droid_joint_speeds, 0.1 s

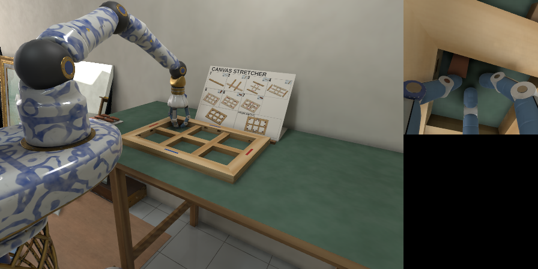R joints -27 65 -34 76 40 52 85, 613 64 17, -1 0 -100, -22 -98 0, 18, tips 0 -21 146, 18 11 148, -7 4 147. Torso joints 590. Base. Camera -218 -581 404, 79 49 -38, 54 -84 3

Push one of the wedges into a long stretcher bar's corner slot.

[0.02, 0.03, -0.01, -0.08, -0.01, 0.04, 0.03, 0.87, 0.000, 0.000, 0.000, 0.000, 0.000, 0.000, 0.000, 0.000, 0.000, 0.000, 0.000, 0.000, 0.00]
